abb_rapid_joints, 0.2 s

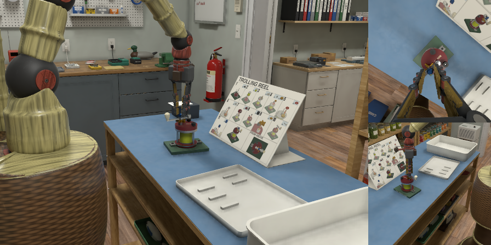R joints -18 20 31 82 0 47 167, 613 192 168, 0 0 -100, 52 -85 0, 25. Torso joints 269. Camera -143 -969 553, 53 79 -30, 84 -55 2
MoveAbsJ [-18.2,20.1,30.7,82.2,-0.2,46.7,167.0], vmax, fine, tool0;
g_MoveTo 25.0;
Set_torso [269.3];

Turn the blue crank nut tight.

MoveAbsJ [-18.2,20.0,30.5,82.2,-0.2,47.0,144.1], vmax, fine, tool0;
